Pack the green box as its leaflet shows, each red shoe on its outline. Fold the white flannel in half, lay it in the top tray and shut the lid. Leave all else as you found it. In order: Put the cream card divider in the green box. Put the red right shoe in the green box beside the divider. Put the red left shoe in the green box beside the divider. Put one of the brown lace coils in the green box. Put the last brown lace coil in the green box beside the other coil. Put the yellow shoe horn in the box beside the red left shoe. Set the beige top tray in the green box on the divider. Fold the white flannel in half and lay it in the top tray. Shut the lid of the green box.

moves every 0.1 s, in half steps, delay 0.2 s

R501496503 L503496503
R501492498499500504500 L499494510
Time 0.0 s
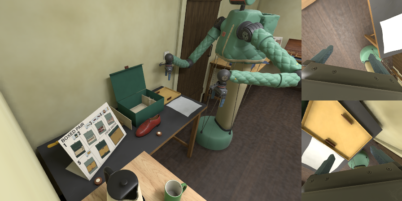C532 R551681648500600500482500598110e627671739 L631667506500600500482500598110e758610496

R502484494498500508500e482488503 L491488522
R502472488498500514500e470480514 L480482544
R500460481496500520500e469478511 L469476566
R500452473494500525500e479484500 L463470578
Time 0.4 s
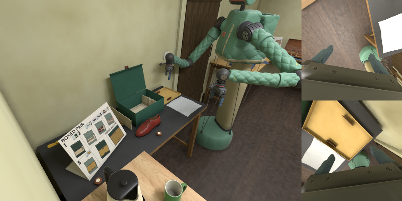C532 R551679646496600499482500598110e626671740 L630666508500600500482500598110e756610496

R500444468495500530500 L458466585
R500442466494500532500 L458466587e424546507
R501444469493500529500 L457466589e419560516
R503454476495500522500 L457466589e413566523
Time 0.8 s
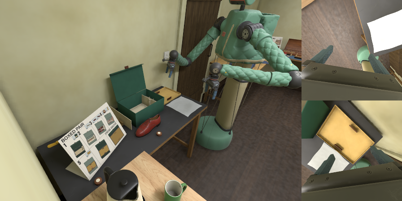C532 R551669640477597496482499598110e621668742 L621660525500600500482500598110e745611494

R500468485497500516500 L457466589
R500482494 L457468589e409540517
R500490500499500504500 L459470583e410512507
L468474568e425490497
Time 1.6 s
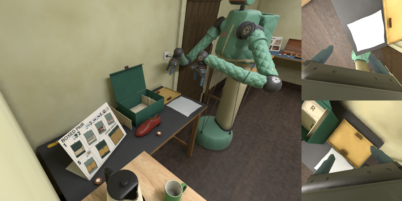C532 R550660635462592493482500598110e619666741 L605650555500600500482500598110e713621497

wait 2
R503498503
hold
R505496504 L505496506
hold
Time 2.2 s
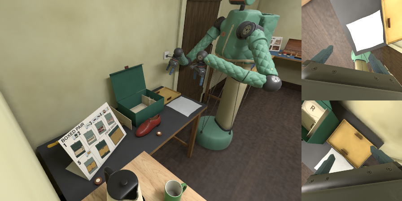C532 R551660635462592493483500598110e619666741 L604649557500600500482500598110e712620497

R503496505
hold
hold
hold
B500502499
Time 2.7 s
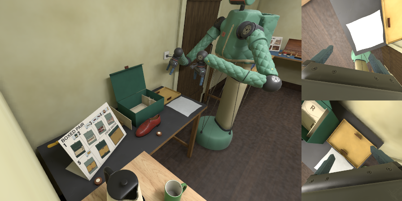C532 R551660635462592493482500598110e620666741 L605649557500600500482500598110e712620497

B499505496
B497509492
B496513489
R504496499 B495517485
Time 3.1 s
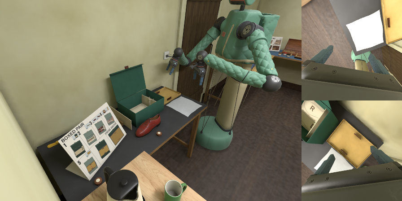C532 R551660636462592494483500599110e620666741 L604649557500600500483500599110e711620496

B495521482
B494525479
L501496503 B493528477
B492532473
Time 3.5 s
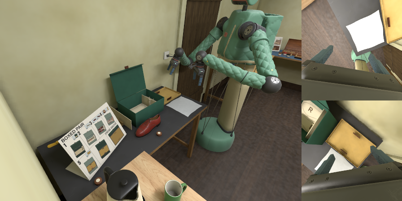C532 R553660636461592495487500599110e626666739 L603649556500600500487500599110e707620490

B491536471
B490539468
B490541466
B490544463
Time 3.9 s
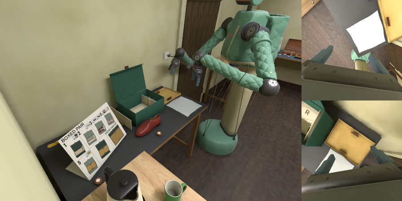C532 R555660638461592499496500600110e636666734 L598649553500600500495500600110e698620480

B489545462
B489547461
B488549460
B488550459
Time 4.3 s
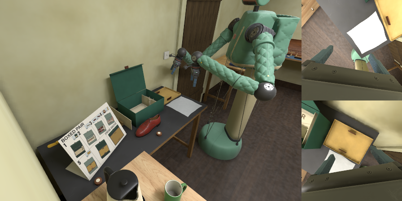C532 R559660639461592503507500600110e650666726 L592649550500600500507500600110e684620467

B488552456
B488552456
B487554456
B488553457
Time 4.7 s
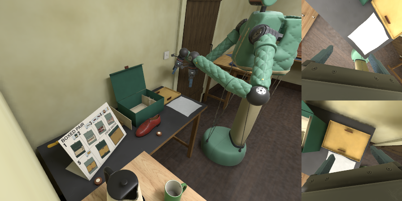C532 R564660640462592508520500598110e664666716 L586649548500600500519500598110e666620454

B488553455
B488551457
B488551457
B488550458
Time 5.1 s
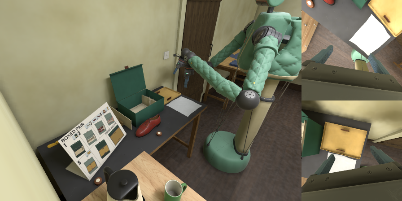C532 R569660641463592513532500595110e678666702 L578649546500600500532500595110e645620443

B488549460
B489548461
B490545463
B490542464
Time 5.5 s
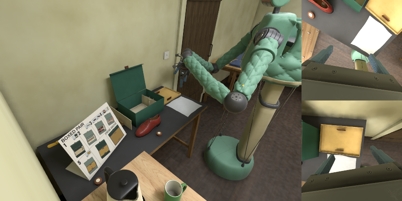C532 R574660641465592517544500590110e690666688 L571649546500600500543500590110e625620435

B490541466
B491537469
B491534471
B492531474
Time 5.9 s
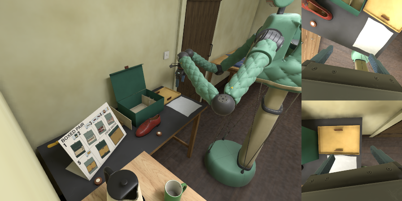C532 R577660640467592521553500585110e699666675 L565649546500600500552500585110e606620430

B493527478
B494524480
B495520483
B496517486
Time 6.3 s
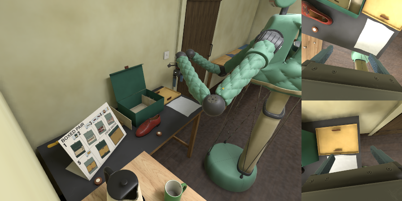C532 R580660639469592523559500581110e704666664 L561649546500600500559500581110e593620427

B497513489
B498508493
B499504496
B499502499
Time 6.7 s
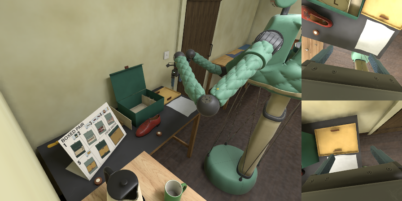C532 R581660639470592524562500578110e706666658 L558649547500600500562500579110e585620427

B500504499
B500508497
B500512495
B500516494
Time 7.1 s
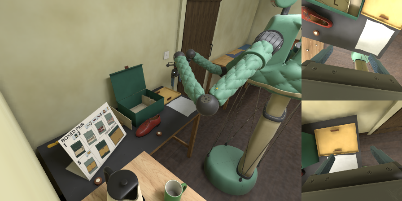C532 R582660639470592524563500578110e707667657 L558648547500600500562500578110e583620426

B501520493
B501524492
B500527490
B500530489
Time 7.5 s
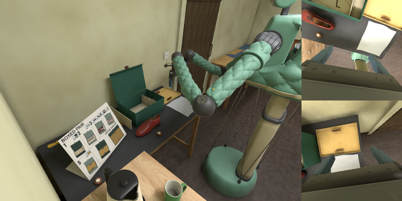C532 R578660635470592525564500577110e704666652 L553649544500600500564500577110e578620423

B501534488
B501537487
B501540485
B501542485
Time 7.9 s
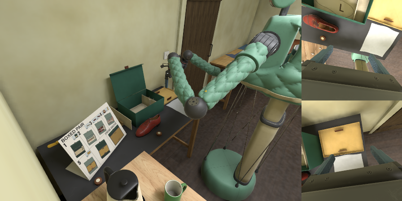C532 R574660631471592526567500575110e700666643 L545649540500600500566500575110e566620419

B501545484
B501547483
B501548483
B501550482
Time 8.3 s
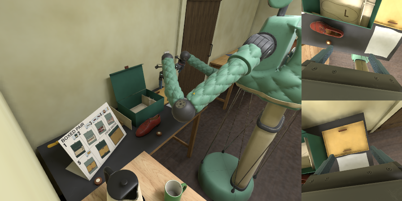C532 R566660624472592527570500571110e693666631 L534649534500600500570500572110e549620413

B501550482
B501551482
B502552481
B502553481
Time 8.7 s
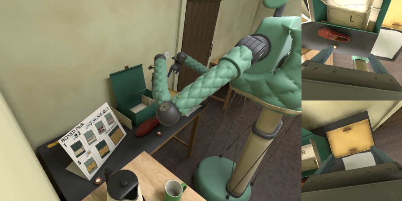C532 R557660616474592529574500568110e685666617 L520649529500600500573500568110e529620407

B501553481
B501553481
B502552481
B501549483
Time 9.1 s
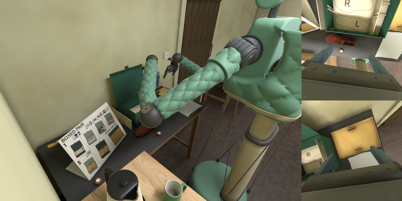C532 R548660609476592530577500563110e675666603 L506649524500600500577500564110e508620401

B501548483
B501547483
B501545484
B501543485
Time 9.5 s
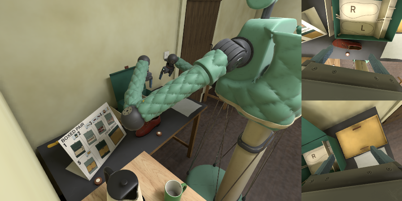C532 R538660603477592532581500559110e665666589 L492649520500600500580500559110e487620397

B501539486
B501537486
B501535487
B501531489
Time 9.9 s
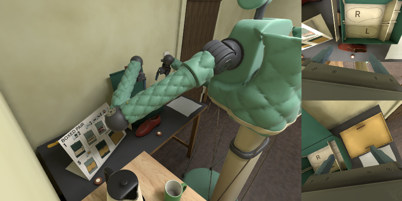C532 R530660598479592533583500556110e656666579 L480649517500600500583500556110e470620395

B500527490
B500524491
B500521492
B501517494
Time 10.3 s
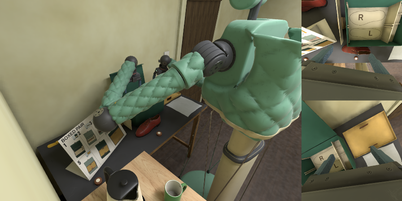C532 R524660594480592533585500553110e649666571 L471649515500600500585500553110e456620394

B501513495
B500509497
hold
hold
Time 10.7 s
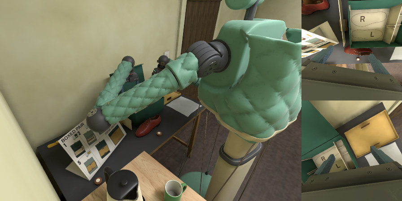C532 R521660593480592534586500551110e645666567 L467649515500600500586500552110e449620393

hold
hold
hold
hold
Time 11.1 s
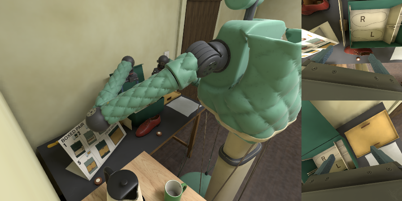C532 R521660593480592534586500551110e644667566 L467649515500600500586500552110e448620393

hold
Re504478528
Re513458557
Re516448568
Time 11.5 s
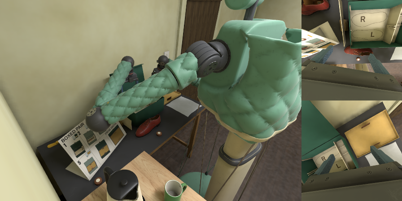C532 R520660592480592533586500551110e644666566 L466649515500600500586500552110e448620393

Re513448565
Re511442564
Re508440561
Re507440559
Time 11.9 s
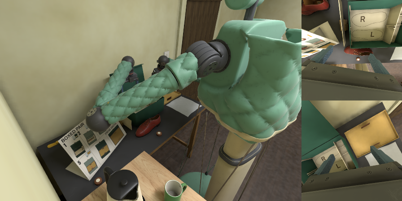C532 R521660593480592534586500551110e649657578 L467649515500600500586500552110e448620393

Re504440554
Re504434554
Re501432551
Re499432548
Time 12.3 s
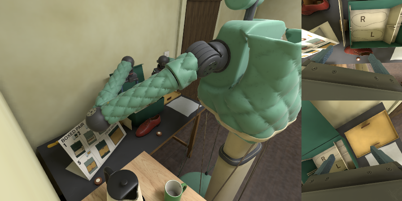C532 R520660592480592534586500551110e652644591 L466649515500600500586500552110e448620393

Re496432545
Re493430542
Re491428541
R504496499e490430537
